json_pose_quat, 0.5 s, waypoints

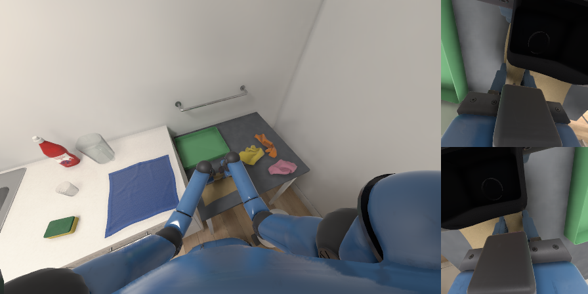R 528 -110 801, 16 14 -98, 96 20 19, 34. L 508 -14 801, 20 -7 -98, -96 -21 -18, 33. Base. Head -10 52. Camera 104 -13 1635, 60 -11 -79, -17 -98 0
{"right": {"position": [0.528, -0.110, 0.801], "rotation": [0.017, 0.623, 0.775, 0.107], "gripper": 0.034}, "left": {"position": [0.508, -0.014, 0.801], "rotation": [0.038, -0.770, 0.629, -0.099], "gripper": 0.033}, "base": [0.000, 0.000, 0.000], "head": [-0.176, 0.909]}

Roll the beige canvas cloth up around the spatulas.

{"right": {"position": [0.524, -0.110, 0.807], "rotation": [0.089, 0.607, 0.766, 0.192], "gripper": 0.030}, "left": {"position": [0.504, -0.015, 0.807], "rotation": [0.127, -0.754, 0.622, -0.170], "gripper": 0.030}, "base": [0.000, 0.000, 0.001]}
